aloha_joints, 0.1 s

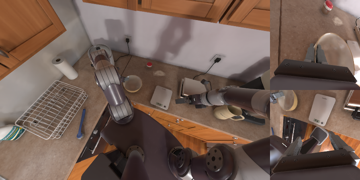R joints -7 10 0 130 37 42 113, 350 -63 297, 1 41 -91, 70 -66 -29, 94. L joints 64 42 46 84 94 49 35, 374 454 69, 74 -19 -64, 3 -95 32, 12. Torso joints 872. Camera -7 44 820, 38 30 -87, 63 -78 0
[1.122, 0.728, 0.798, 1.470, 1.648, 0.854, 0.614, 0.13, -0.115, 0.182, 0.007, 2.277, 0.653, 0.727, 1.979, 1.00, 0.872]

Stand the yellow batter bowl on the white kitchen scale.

[1.117, 0.670, 0.789, 1.518, 1.628, 0.857, 0.650, 0.00, -0.113, 0.181, 0.007, 2.278, 0.654, 0.727, 1.976, 1.00, 0.872]
